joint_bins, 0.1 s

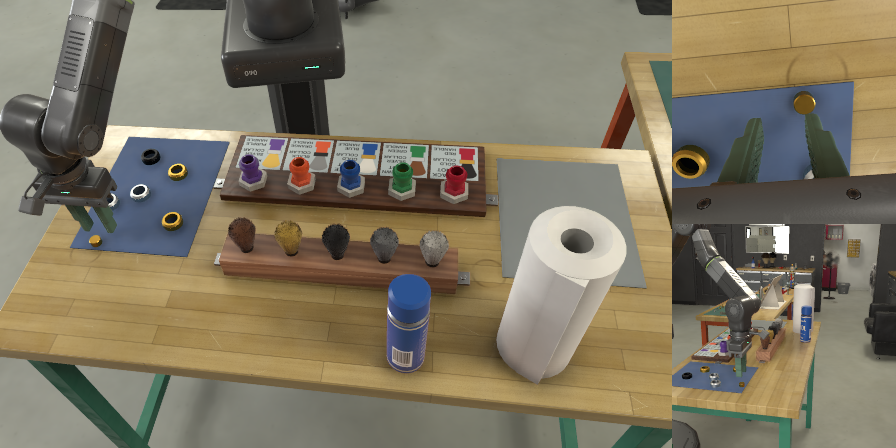R joints 28 60 72 1 49 -16, 548 -328 822, 0 1 -100, -21 -98 -1, 33. Torso joints 482. Camera 1212 88 1566, -64 -1 -77, 6 100 -6

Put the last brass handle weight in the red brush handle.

129 129 126 126 129 127 77 128
